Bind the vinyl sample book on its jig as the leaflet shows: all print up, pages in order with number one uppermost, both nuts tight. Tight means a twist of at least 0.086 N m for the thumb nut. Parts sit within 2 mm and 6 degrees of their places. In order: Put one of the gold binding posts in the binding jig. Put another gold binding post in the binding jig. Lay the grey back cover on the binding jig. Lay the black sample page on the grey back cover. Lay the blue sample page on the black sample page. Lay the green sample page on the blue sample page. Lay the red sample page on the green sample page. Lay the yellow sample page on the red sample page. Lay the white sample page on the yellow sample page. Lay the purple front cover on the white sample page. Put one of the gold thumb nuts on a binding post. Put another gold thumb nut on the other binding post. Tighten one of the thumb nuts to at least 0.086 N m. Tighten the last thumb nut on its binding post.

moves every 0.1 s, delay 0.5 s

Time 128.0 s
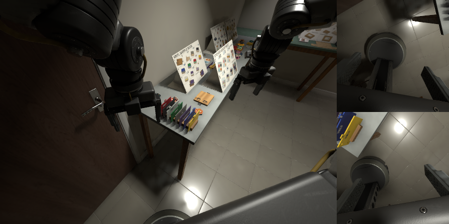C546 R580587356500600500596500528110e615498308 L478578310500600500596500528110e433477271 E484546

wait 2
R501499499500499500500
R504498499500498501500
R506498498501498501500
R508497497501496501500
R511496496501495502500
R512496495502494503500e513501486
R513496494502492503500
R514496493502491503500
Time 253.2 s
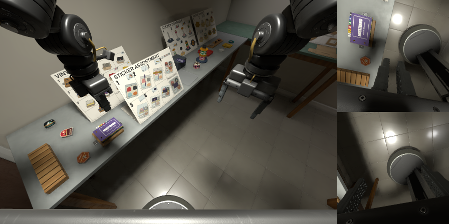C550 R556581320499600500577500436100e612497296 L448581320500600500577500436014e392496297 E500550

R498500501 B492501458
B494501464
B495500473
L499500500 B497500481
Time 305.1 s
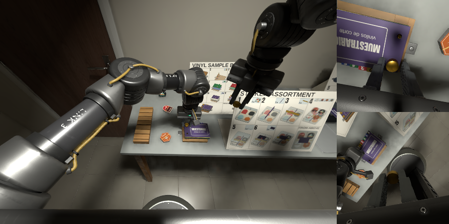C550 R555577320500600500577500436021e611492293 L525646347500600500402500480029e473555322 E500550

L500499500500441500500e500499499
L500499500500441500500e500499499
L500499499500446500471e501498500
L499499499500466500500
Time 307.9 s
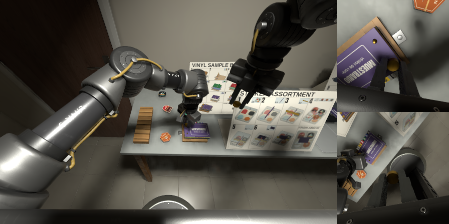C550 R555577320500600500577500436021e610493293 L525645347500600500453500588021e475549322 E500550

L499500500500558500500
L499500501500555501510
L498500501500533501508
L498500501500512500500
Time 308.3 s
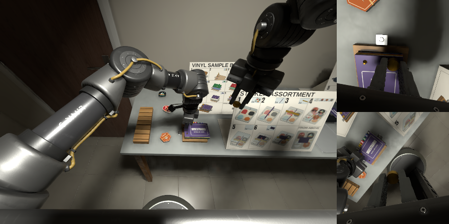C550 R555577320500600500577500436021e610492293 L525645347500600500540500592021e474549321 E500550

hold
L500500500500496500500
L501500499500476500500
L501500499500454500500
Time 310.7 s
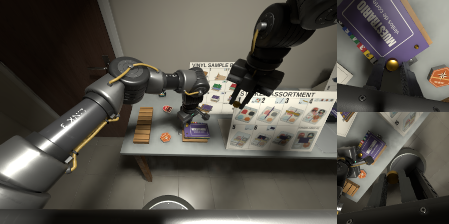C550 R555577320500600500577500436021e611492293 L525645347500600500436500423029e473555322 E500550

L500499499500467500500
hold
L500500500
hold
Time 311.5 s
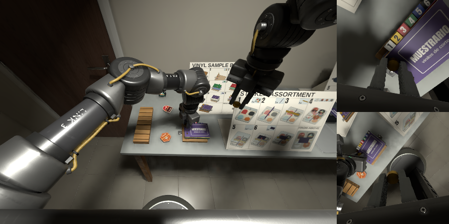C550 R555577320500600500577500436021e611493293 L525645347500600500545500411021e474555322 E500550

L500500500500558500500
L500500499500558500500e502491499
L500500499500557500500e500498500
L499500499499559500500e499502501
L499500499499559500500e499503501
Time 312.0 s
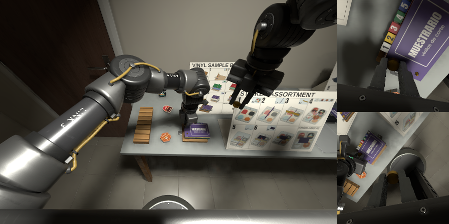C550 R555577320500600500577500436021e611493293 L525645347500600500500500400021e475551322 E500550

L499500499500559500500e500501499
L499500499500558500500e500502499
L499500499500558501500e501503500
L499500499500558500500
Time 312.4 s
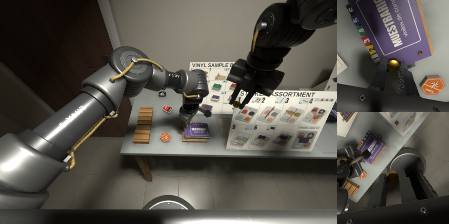C550 R555577320500600500577500436021e610492293 L525645347500600500423500436021e475549321 E500550

L499500499500559500500e500499500
L498500499500558500500e499501500
L498500499500559500500e498501501
L498500500500555500500e499501500
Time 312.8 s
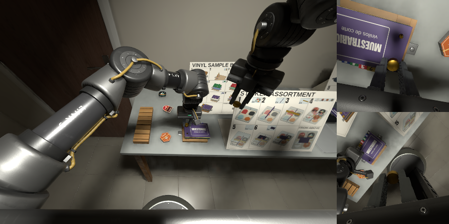C550 R555576320500600500577500436021e610492293 L525644347500600500402500520021e475548321 E500550

L498500500500544501500e501501500
L498500500500533501500e500504501
L498500500500528500500
L498500500500528500500e499497501
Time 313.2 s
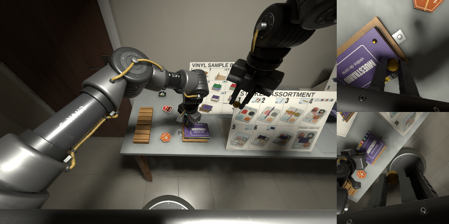C550 R555577320500600500577500436021e610492293 L525645347500600500454500589021e475549321 E500550

L498500500500528500500e500500499
L498500500500525501500
L498500500500516501500
hold
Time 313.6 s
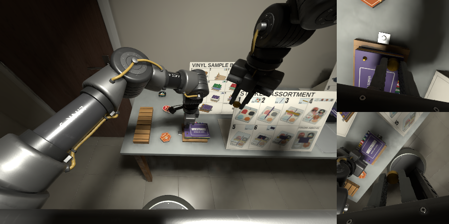C550 R555577320500600500577500436021e610492293 L525645347500600500510500599021e475549321 E500550

hold
L499500500500500500500
L499500500500500500519
hold
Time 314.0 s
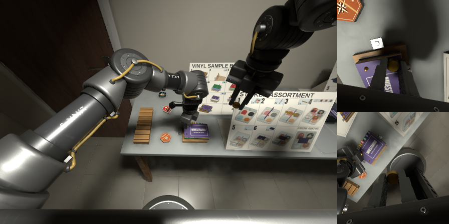C550 R555578320500600500577500436021e610493294 L525647347500600500551500586021e475549321 E500550

hold
hold
hold
hold
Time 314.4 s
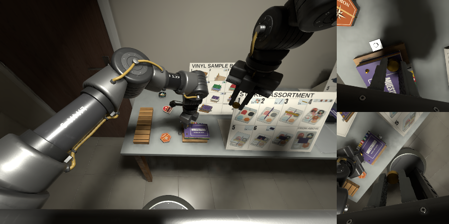C550 R555578320500600500577500436021e611493294 L525646347500600500553500585021e475549321 E500550

L500499500
L500495500
R499501500 L499491500500498500500
R497506501500499500500 L499484499500489500500
R493512503500497500500 L497478498500478500500
R487523507500495500500 L490473497500467500500
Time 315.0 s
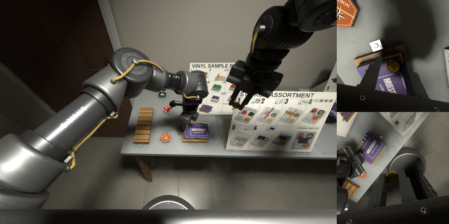C550 R555578320500600500577500436021e611493294 L525647347500600500553500585040e475549321 E500550

R482532509500494500500 L483471495500459500500
R478539511500494500500 L476473493500454500500e469484509
R476542512501494500500 L471477491499453500500e467478507
R477543512501494500500 L470479489499455500500e467477505
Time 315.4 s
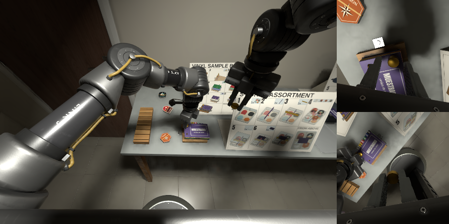C550 R554581321500600500578500438021e609494296 L524640347500600501538500592040e473545322 E500550

R477543512500494501500 L469478488500454500500e467477503
R477543511500494501500 L470479489499454500500e470475500
R477544511501494500500 L470479489499454500500e469477499
R477543512501494500500 L469479489499455500500e470477497
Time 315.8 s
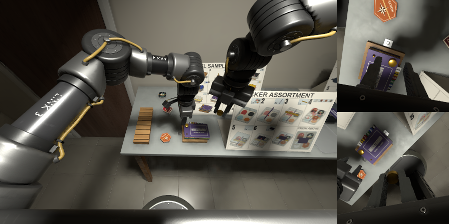C550 R547594325500600499583499444021e603500305 L517629344500600501482499598040e464541325 E500550

R477543512501494500500 L468479489499454500500e468481496
R480541511501494500500 L469479489499454501500e470480494
R483537509501494501500 L469479489499453501500e470481493
R491527505501495501500 L470479489499454500500e468484492
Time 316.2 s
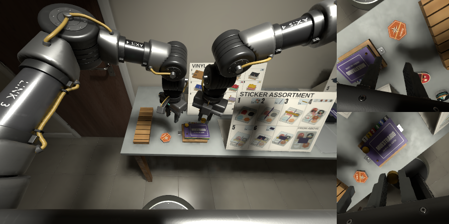C550 R535616331500600499588500453021e587516320 L502619339500600501418500557040e445528326 E500550

R497519501500496500500 L470479489499454500500e469479488
R500509500 L470479489499454500500e471477486
L470479488500454501500e469484488
L470479489500454501500e471481484
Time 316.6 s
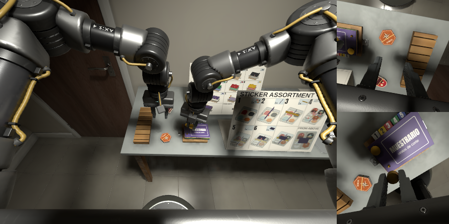C550 R526634335500600500592500461021e577530327 L488610334500600500400500491040e432519323 E500550

L469479489499454500500e471479480
L470479489499455500500e469484481
L470479489499454500500e469490482
L470479490499454500500e471487479
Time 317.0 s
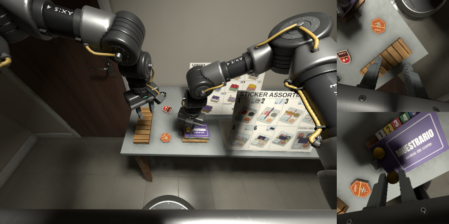C550 R525639336500600500593500464021e575534328 L475600330500600501430501429040e418511318 E500550

L471480491499455501500e475482475
L476482491499455501500e479485477
L481485492500455500500e481492482
L486490495500462500500e486496489
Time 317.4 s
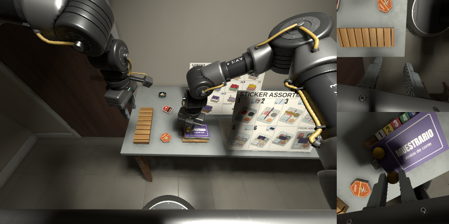C550 R525639336500600500593500464021e575534328 L462591325500600500493500400040e404504310 E500550

L490494497499472500500
L495498499499485501500
hold
L501500500500500500500
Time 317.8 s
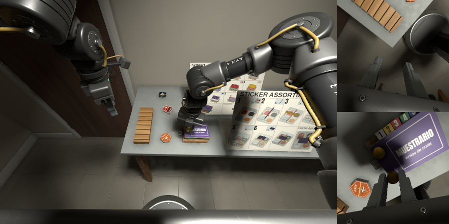C550 R525639336500600500593500464021e575534328 L451583321501600500558500418040e394498300 E500550

hold
hold
hold
R500501500
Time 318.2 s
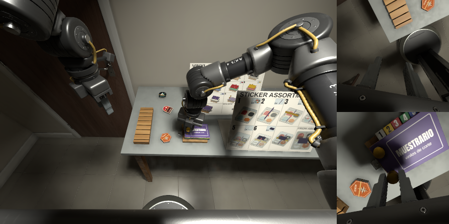C550 R526639336500600500593500464021e575534328 L448582320500600500577500436040e392498298 E500550

R500502499
R500504498
R499504498
R499504498
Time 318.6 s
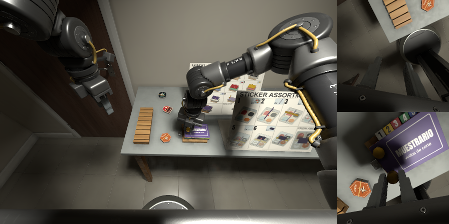C550 R526639336500600500593500464021e575534328 L448582320500600500577500436040e391498298 E500550

R499504499
R499504498
R499504498
R500504498
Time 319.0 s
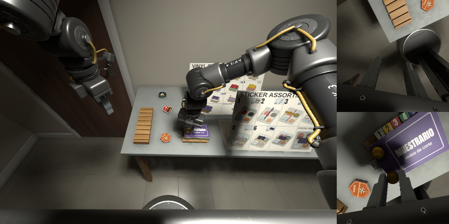C550 R525641335500600500593500464021e574535328 L448582320500600500577500436040e391498298 E500550

R500504499
R500505500
R500505500
R500505500
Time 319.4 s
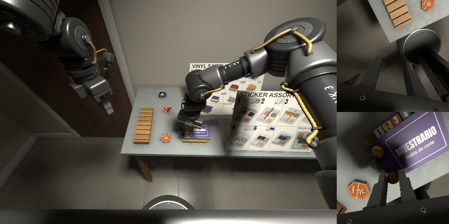C550 R525643335500600500593500464021e574537328 L448582320500600500577500436040e391498298 E500550

R500506500
R500505500
hold
hold
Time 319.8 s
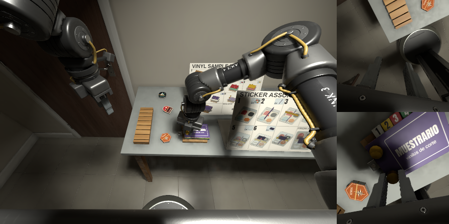C550 R525645334500600500593500464021e574538329 L448582320500600500577500436040e391498298 E500550

R500500500500524500500
R500500500500548500500
R500500500501557500500e504508500
R500500500501556500500
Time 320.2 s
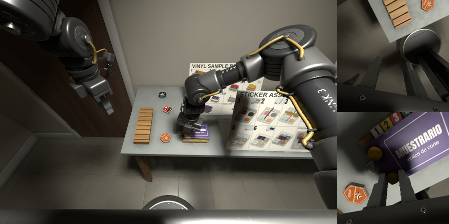C550 R525647334500600500593500464021e573540329 L448582320500600500577500436040e391498298 E500550

R500500500500556500500
R500500500500557500500 L500499500
R500500500501557500500
R500500500501557500500
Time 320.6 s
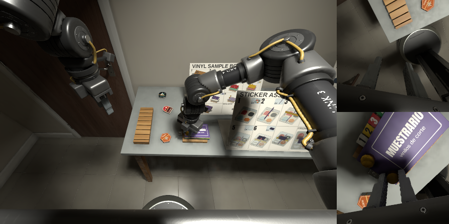C550 R525646334500600500559500419021e575542329 L448581320500600500577500436040e391498298 E500550

R500500500500556500500e503509500
R500500500500556500500
R500500500500557500500
R500500499501557500500e504509500
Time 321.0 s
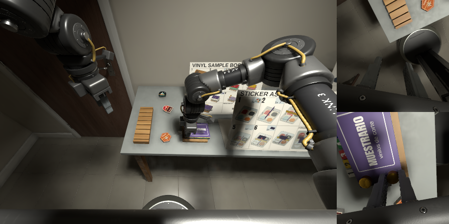C550 R525645334501600500477500403021e577546329 L448581320500600500577500436040e391497298 E500550

R500500499501557500500e499498500 Le500501500
R500501499500557500500
R500501500499557500500e500502500 Le500499501
R500501500500557500500e498496500 Le499499500
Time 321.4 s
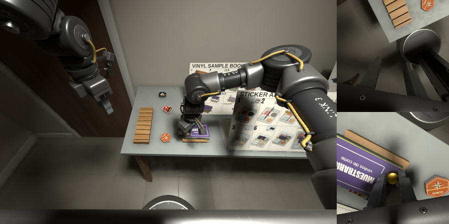C550 R525646334501600500412500453021e579551329 L448582320500600500577500436040e391498298 E500550

R500501499500556500500
R499500499500556500500e502506500
R499500500499556500500e498498500 Le500500500
R500500500500557500500
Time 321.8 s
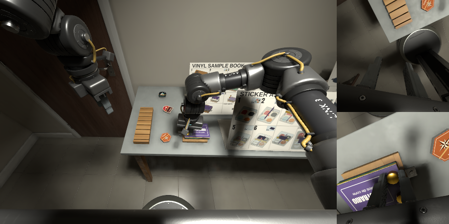C550 R525646335500600500407500538021e579552329 L448581320500600500577500436040e391498298 E500550

R500500499500556500500e503505500
R500500499500556500500e499498500 Le500499500
R500500500500556500500e499497501
R500500500500557500500
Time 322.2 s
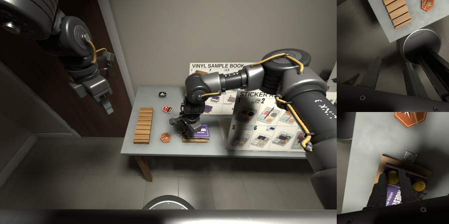C550 R525646334500600500458500591021e580552329 L448582320500600500577500436040e391498298 E500550

R500500499500557500500e503509500
R500500499500553500510e501504500
R500500500499533501508
hold
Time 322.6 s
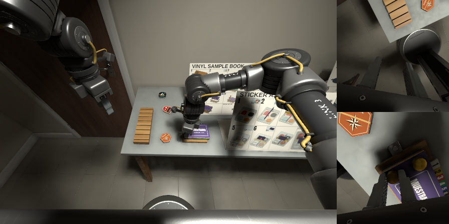C550 R525647334500600500551500586021e579552329 L448582320500600500577500436040e391498298 E500550

R500500499500502500500
R500500499500496500500e498496501
R500500500500475500500e497493500
R500500500500453500500
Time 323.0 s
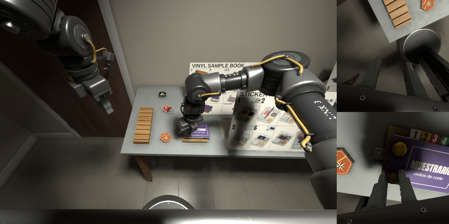C550 R525647334500600500594500535022e580554329 L448582320500600500577500436040e391498298 E500550

R500499500500444500500
R500499500500441500500e496487501
R500500500500442500500
R500500500500442500500
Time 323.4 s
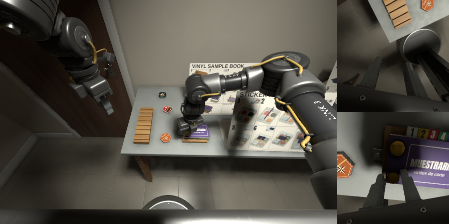C550 R525647334500600500593500537029e580554329 L448582320500600500577500436040e391498298 E500550

R500500499500441500500e495490500
R500499500500441500500
R500500500500442500500e494487500
R500500500500442500500
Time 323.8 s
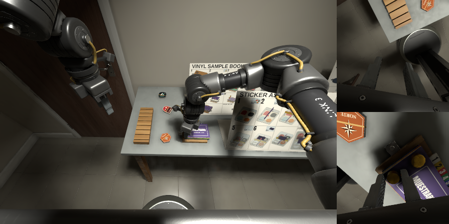C550 R525648334500600500524500597029e578550329 L448583320500600500577500436040e391498299 E500550

R500500500500441500500
R500500500499442500500e494489499
R500499500500442500500
R500499500500442500500e491487498
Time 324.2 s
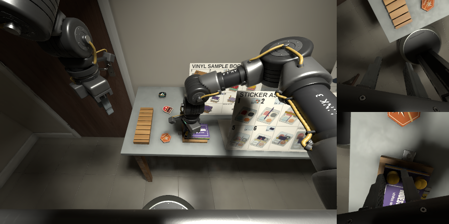C550 R525647334500600500449501586029e576546329 L448582320500600500577500436040e391498298 E500550

R500499500500442500500e495492499
R500500500500442500500e501499500
R500500500499442501500
R501501500499441500500e501501500
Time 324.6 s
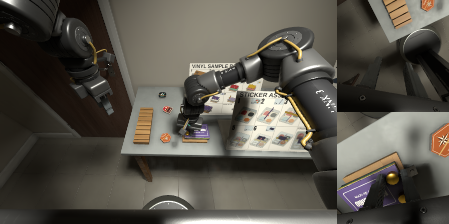C550 R525647334501600500400501503029e572539329 L448582320500600500577499436040e391498298 E500550

R500500500500442500500
R500500499500442500500e501500500
R500499500500442501500e503501500
R500499500500446501471
